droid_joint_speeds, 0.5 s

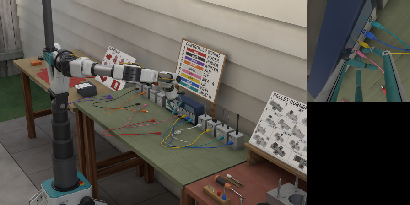R joints 94 56 -114 77 -93 47 23, 691 -360 52, 42 2 -91, -91 -3 -42, 49, tips 0 53 154, 16 10 200, -17 10 200. Torso joints 416. Base. Camera -837 -2693 1330, 45 80 -40, 87 -50 0

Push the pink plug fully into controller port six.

[0.00, 0.11, -0.01, 0.16, -0.06, -0.02, -0.01, 0.72, 0.000, 0.000, 0.000, 0.000, 0.000, 0.000, 0.000, 0.000, 0.000, 0.000, 0.000, 0.000, 0.000]
